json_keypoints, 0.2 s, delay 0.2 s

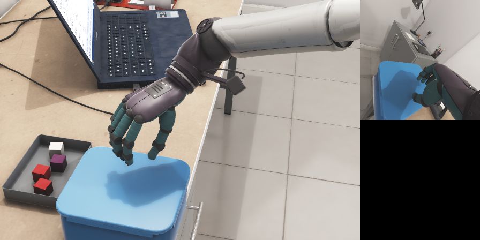R 609 -223 133, 18 23 -96, 65 70 29, 36, tips 15 21 124, 21 72 125, 4 72 125, -13 73 122, -27 75 109. Camera 411 452 723, 15 -79 -59, -98 -21 2
{"arm": {"points": [587.8, -250.8, 247.4, 590.9, -242.4, 124.5, 627.5, -203.2, 140.9], "thumb": [15.0, 21.0, 124.1], "index": [21.1, 71.8, 125.3], "middle": [3.9, 72.4, 125.1], "ring": [-12.5, 72.6, 121.7], "little": [-27.5, 74.9, 109.0]}}

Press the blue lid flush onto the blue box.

{"arm": {"points": [621.6, -185.0, 239.8, 601.7, -202.6, 119.5, 644.4, -166.6, 120.1], "thumb": [14.9, 20.9, 124.0], "index": [21.1, 72.7, 125.3], "middle": [4.0, 72.4, 124.9], "ring": [-12.4, 72.2, 121.6], "little": [-27.3, 74.5, 108.8]}}
